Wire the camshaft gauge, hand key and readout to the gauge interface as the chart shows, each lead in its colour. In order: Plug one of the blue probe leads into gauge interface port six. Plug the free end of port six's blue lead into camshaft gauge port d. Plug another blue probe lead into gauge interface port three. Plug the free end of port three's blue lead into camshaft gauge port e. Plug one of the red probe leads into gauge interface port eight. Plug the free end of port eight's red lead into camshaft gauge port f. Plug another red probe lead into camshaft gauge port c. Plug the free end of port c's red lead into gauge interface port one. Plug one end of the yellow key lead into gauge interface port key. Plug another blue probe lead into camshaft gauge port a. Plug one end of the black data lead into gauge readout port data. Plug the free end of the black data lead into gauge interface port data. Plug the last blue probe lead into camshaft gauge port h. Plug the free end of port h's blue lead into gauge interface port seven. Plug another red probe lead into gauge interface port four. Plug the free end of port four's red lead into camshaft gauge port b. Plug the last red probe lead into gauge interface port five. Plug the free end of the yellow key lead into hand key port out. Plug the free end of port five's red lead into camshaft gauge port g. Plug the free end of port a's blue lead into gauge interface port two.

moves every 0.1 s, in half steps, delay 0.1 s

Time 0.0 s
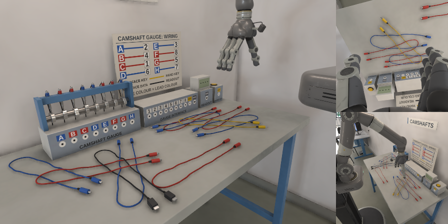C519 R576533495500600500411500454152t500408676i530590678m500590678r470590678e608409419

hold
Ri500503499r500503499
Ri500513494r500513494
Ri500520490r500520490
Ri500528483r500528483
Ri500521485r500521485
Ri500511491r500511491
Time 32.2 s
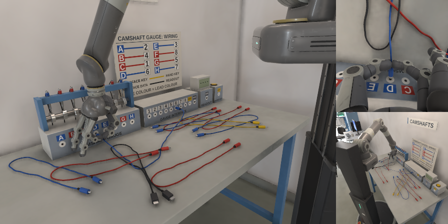C519 R434591442497600503432500427000t500487658i530594677m500508660r470596676e492444417

R494492502
R493488498
R492486496
R493488498
hold
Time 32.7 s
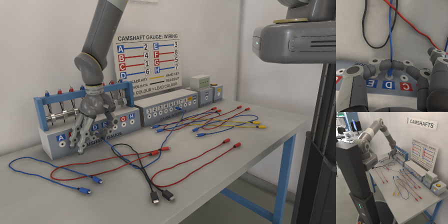C519 R432590442497600503432500427000t500487659i530594677m500508660r470596676e492444417

hold
hold
R494496506
R491494510
R486494513
R483496518
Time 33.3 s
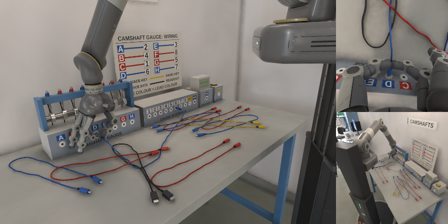C519 R432589442498600503432500427000t500487659i530594677m500508660r470596676e492444417

R484496520
R482496521
R487496517
R488494515
R492494509
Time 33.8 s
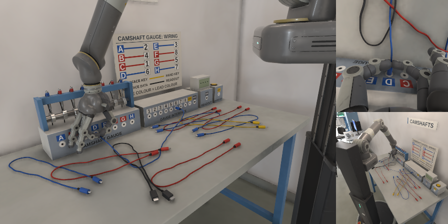C519 R431589443498600502432500427000t500487659i530594677m500508660r470596676e492445418

R497496503
R500496500
R502496495
hold
hold
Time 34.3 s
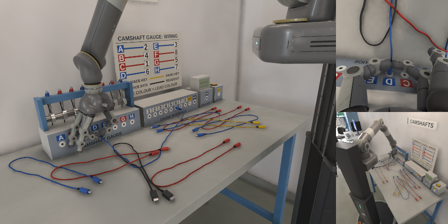C519 R431589443497600503432500427000t500487659i530594677m500508660r470596676e492444418

hold
R502496495
hold
hold
hold
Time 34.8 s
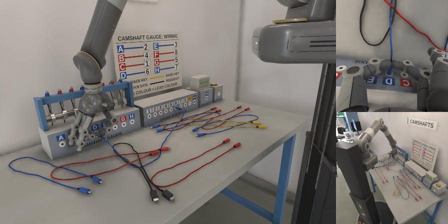C519 R431589443497600503432500427000t500487659i530594677m500508660r470596676e492444418

R503498497
hold
hold
hold
hold
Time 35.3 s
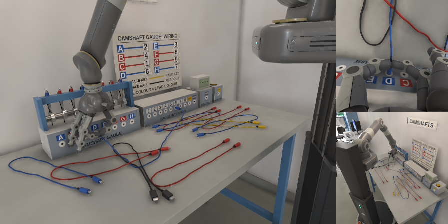C519 R431589443497600503432500427000t500487659i530594677m500508660r470596676e492444418

R501498497t500509495m500488493r500499500
Rt500506495i500505498m500492494r500504498
Rt500497497i500516491m500503497r500516491
R502496495t500489500i500523486m500513499r500522487
R502492495t500488500i500519488m500515501r500521486
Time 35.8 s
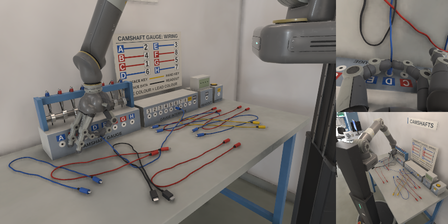C519 R431589443497600503432500427000t500486659i530597676m500508660r470598675e492444418

R503484497t500490500i500515488r500514489
R508470493i500509492m500506501r500509493
R520456489501498502500t500498500
R547456503503492503500i500503497e523438494
R572466524506486504500e531434511
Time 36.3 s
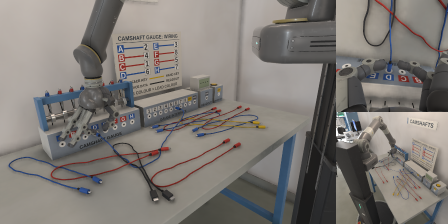C519 R432584441497600503432500427025t500475658i530620661m500523660r470624658e494436416

R581482553506482506500i500503497e533444540
R580496572504480507500i500503497e532458563
R578502579504480507500i500503497e533468579
R576502580505480509500i500503497
R576502580505480509500
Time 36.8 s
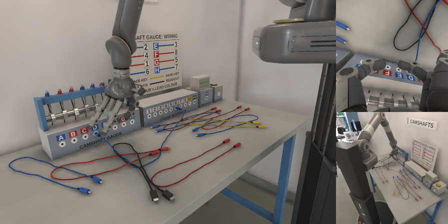C519 R454578456489599507446500416026t500474658i530617664m500523660r470624658e503422429

R578504579505480509500i500505496
R575504578505482509500i500506495
R573506577503482509500i500505496
R569512572503482509500i500505496
R566518568503484508500i500505496
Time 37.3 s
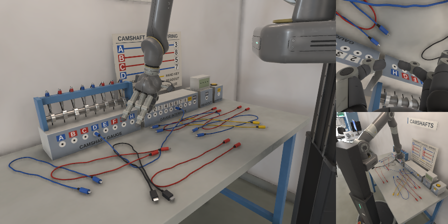C519 R474579477479597509462500407026t500474658i530619662m500523660r470624658e519418456

R552520554502490506500i500505496
R534518537
R518512517
R506504506i500502498
hold
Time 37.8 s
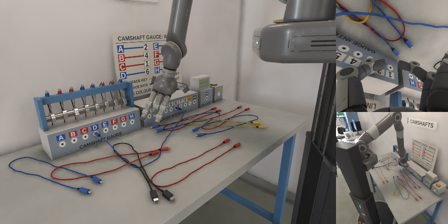C519 R486584490474596508470500405026t500474658i530623659m500523660r470624658e531422473

hold
R498526501
R498550501
R497556499
R497548499
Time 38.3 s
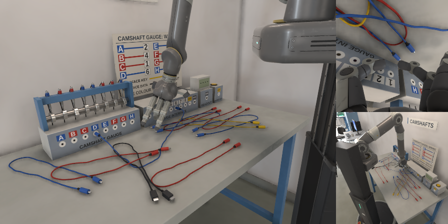C519 R486591490474596508470500405026t500474658i530623659m500523660r470624658e529427474

R499536498
R500526500
R500518500
R502514499
R500508500
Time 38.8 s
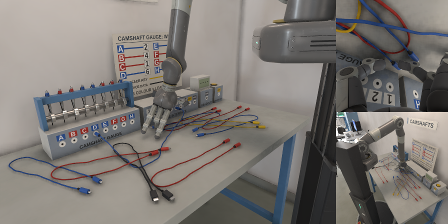C519 R486599490474596509470500405026t500474658i530623659m500523660r470624658e525436476

R500502500
Ri500502498
hold
R500500500500500500500t500505500m500496500
R500502500m500495500
Rt500505500i500502498m500495500
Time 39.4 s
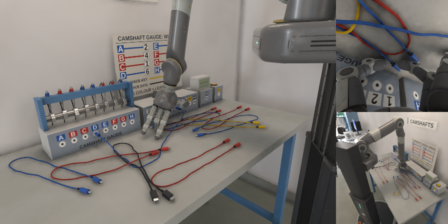C519 R486599490474596508470500405026t500474658i530623659m500523660r470624658e526437477

Rt500504500m500495500
R497500499m500495500
Rt500503500m500495500
R500502500t500504500m500495500
Rt500504499m500495500
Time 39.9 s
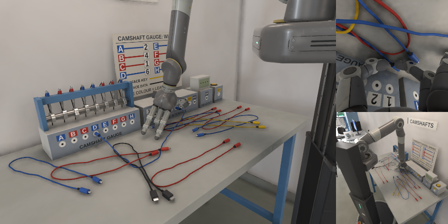C519 R486600490474596508470500405012t500480659i530623659m500516660r470624658e526437477

R500500500t500505499m500498500
Rt500505499m500501499
R500496500
R500492500t500505500m500501500
R502486499
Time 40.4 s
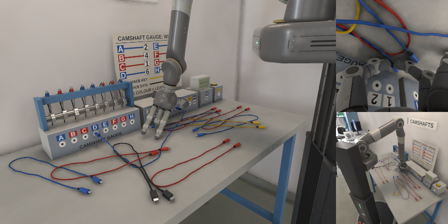C519 R486600490474596508470500405004t500486658i530623659m500512660r470624658e526437477

R511478490t500504499
R520472478t500505500
R523470475t500504500e514468493
R520474478t500504500e515472495
R513486487t500500499i500502498m500497499r500501499e507484496
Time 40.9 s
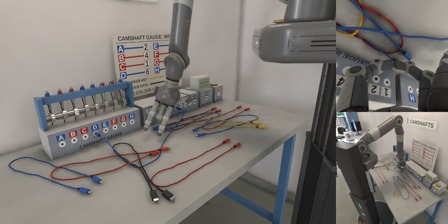C519 R489593486474596509470500405000t500492658i530622659m500513660r470624658e528430475

R504496492t500502498i500500499m500493497r500499501e501494497
Rt500500498i500497502m500495498r500496504e500498500
Rt500501499i500497502r500495504
Ri500499500
R503490497t500499500i500503498m500499499
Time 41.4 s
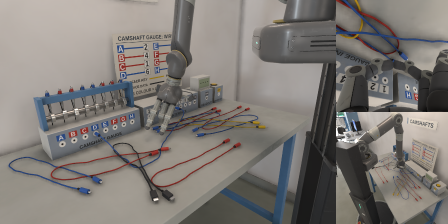C519 R491591484474596508470500405000t500492658i530615665m500511660r470620662e528428474

R509470490t500491501i500503497m500506500r500503498
R523454475t500484501i500512490m500513500r500506495
R540448457t500481501m500514500r500506495
R552448442t500486501i500509492
R556450436t500492500i500505496
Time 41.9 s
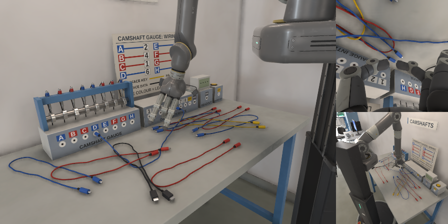C519 R496583479474596509470500405020t500479659i530619662m500522660r470623659e532419470

R558454434i500504496
R560456433t500499499
R546462448
R520470472i500503497
R514478478
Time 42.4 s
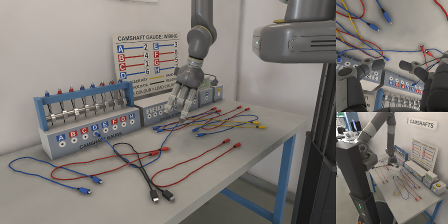C519 R511570462474596509470501405032t500471658i530621660m500526660r470625657e537405461

R516488480
R511494490i500503497
R503500497
hold
Ri500503497
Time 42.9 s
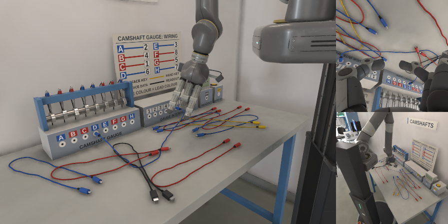C519 R514567458474596509470500405032t500471658i530620661m500526660r470625657e539402458

hold
Ri500503497
R500500500497502499500i500503497
R500500500496506499500i500503497
R499500498496512499500
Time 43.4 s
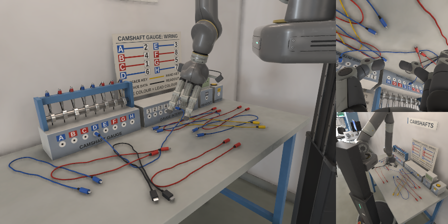C519 R514567458474596508469500405032t500471658i530617663m500526660r470625657e539402458

R501500496493516498500e495498491
R500502494490520497500
R500502494490526497500i500506495e492498490
R501500496490530495500
R500500494490530495500e492496488
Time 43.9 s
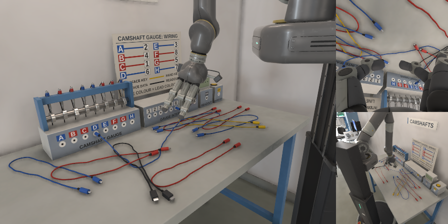C519 R514567457477597505453494412032t500471658i530616664m500526660r470625657e538401457

R500500494489534493500i500505496e489498487
R502500493489536493500i500505496e491498486
R502500495489538493500i500505496e491498486
R503500497490538491500i500504496
R503498497492540490500
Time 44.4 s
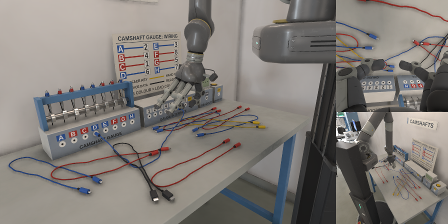C519 R514567455484599502426489433032t500471658i530622659m500526660r470625657e536401453

R503498497493540492500i500503497
R506498498493538492500
R504498501495534491500
R503498501497532491500i500504496
R504496501499530492500e490498482
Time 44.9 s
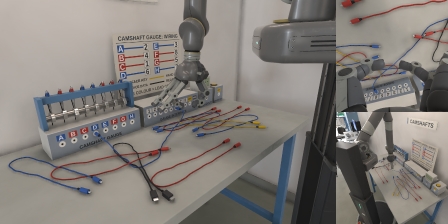C519 R516567455492600500407493465032t500471658i530622659m500526660r470625657e534400450

R504496501499526492500
R505496502500524494500i500503497
R503498501501520496500e498500494
R500498500501514496500i500503497
hold
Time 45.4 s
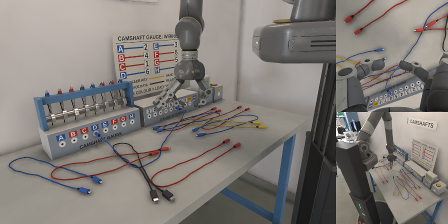C519 R517566455499600500401499488032t500471658i530622660m500526660r470625657e533399447

R500500500500502500500
hold
Ri500503497
hold
hold
R489504512i500503497
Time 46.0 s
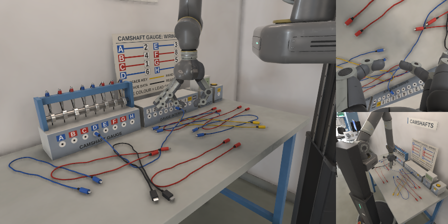C519 R517566455500600500400500492032t500471658i530620661m500526660r470625657e532399447

R472512529500498500500
R454522543507478502500i500503497
R440528554516452505500i500503497
R435530556522434509500i500503497
R435528558524428515500i500503497
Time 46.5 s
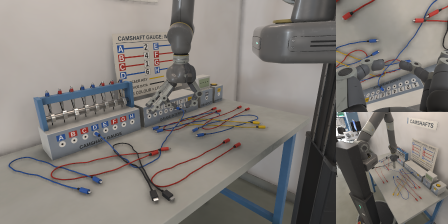C519 R507570464497600505403499474032t500471658i530618663m500526660r470625657e527405448

R436530560524426519500
R438530561520426523500
R440532559517430524500
R444532557514436523500
R454528550508454518500i500506495
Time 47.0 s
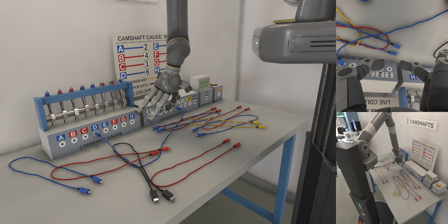C519 R489579480473595514442495419032t500471658i530616665m500526660r470625657e515417448

R464522536503478509500
R478512522
R492504507i500505496
R498500501501500502500i500505496
Ri500505496
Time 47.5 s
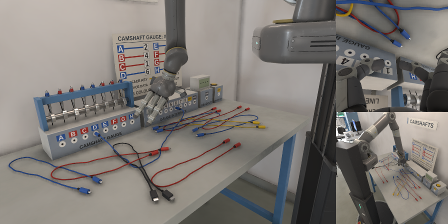C519 R481584488463592510461495408032t500471658i530619662m500526660r470625657e514425455

Ri500504496
R502518495501492496500
R508542487502480487500i500503497
R507552485501476485500
R504548488501476485500
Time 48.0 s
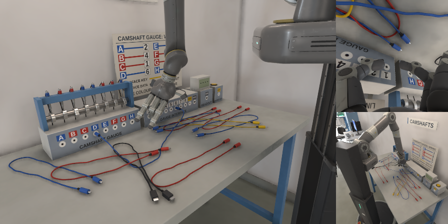C519 R482588487466594508468497405032t500471658i530621660m500526660r470625657e512428456

R506540492502484489500i500504496
R504530494502492493500
R501522497
R500516500i500503497
R500510500
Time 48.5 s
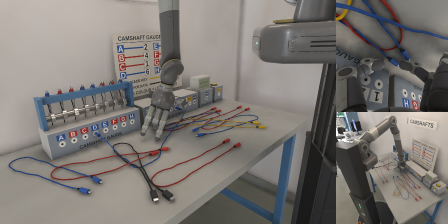C519 R483599485474596506481500402032t500471658i530622660m500526660r470625657e508436457

hold
Rm500501501
Ri500504496
Rm500502502
Ri500504495
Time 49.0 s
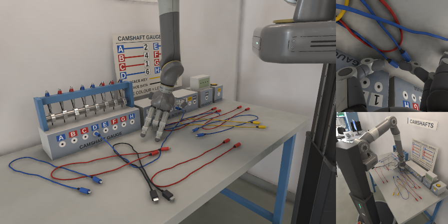C519 R483599485474596505481500402031t500471658i530622659m500526659r470625657e508437457

Ri500505495
Ri500505494
Rt500502500i500505495m500500502
Rt500505500i500503497m500496501
hold
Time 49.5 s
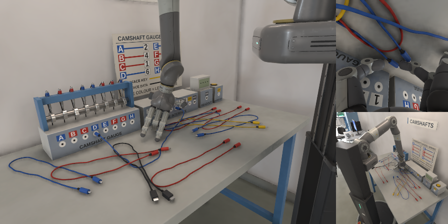C519 R483599485474596505481500402031t500472658i530622659m500525660r470625657e508437457

Rt500504500i500502498m500495500
Rt500503500m500495500
Rt500503500m500495500
Rt500503500m500495500
Rt500504500m500495500
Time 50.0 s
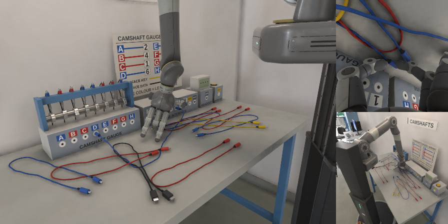C519 R483600485474596505481500402018t500477658i530622659m500519660r470625657e508437457

Rt500504500m500495500
Rt500504500m500495500
Rt500502498m500496498
Rt500502497i500499500m500495496r500497502
Rt500505497i500498502m500493496r500495504
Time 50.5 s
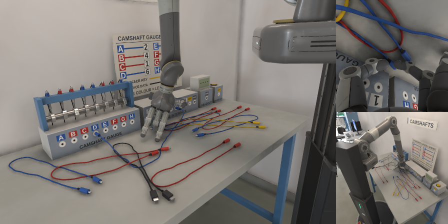C519 R483600485474596505480500402010t500481659i530622659m500514661r470625657e508437457

Ri500497503r500495504
Ri500496503m500494498r500492506
Rt500505498i500495504m500494498r500492506
Rt500506497m500493497r500492506
Rt500507497i500492506m500492496r500494504
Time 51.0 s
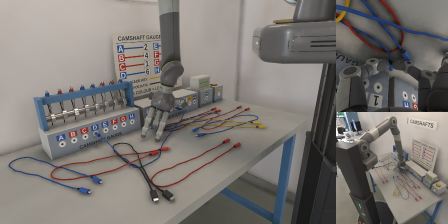C519 R483600485474596505481499402005t500482658i530622660m500510659r470615664e508437457

Rm500491496r500495503
Rt500508496m500490495r500495503
Ri500492506m500488494r500496502
Rt500509495r500496502
Rt500510495m500487493r500497502
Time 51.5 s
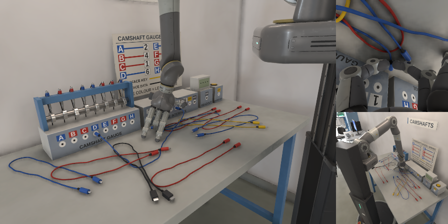C519 R483600484474596504481499402005t500483658i530620661m500511660r470607670e508437458

Rt500510494m500486492r500497502
hold
R499500504t500511493i500492506m500484491r500496502
R499498504
R499492503t500512493m500483490r500496502
